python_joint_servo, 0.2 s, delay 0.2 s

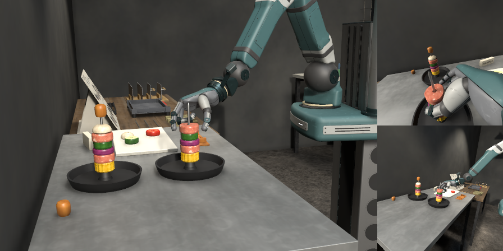R joints -35 21 123 -24 64, 523 373 967, 14 76 -63, 98 -18 0, 43, tips 16 7 125, 15 86 126, 6 43 74. Torso joints 569. Base. Camera 536 1433 1200, -1 -98 -21, -100 2 -3
arm.servo_j([-0.616, 0.369, 2.155, -0.424, 1.113])
arm.gripper.move(0.043)
arm.move_thumb(0.016, 0.007, 0.125)
arm.move_index(0.015, 0.086, 0.126)
arm.move_middle(0.006, 0.043, 0.074)
torso.move(0.569)
base.move(0.000, 0.000, 0.000)

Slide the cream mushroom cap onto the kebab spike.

arm.servo_j([-0.616, 0.275, 2.132, -0.307, 1.113])
arm.gripper.move(0.042)
arm.move_thumb(0.016, 0.008, 0.125)
arm.move_index(0.015, 0.086, 0.125)
arm.move_middle(0.006, 0.044, 0.074)
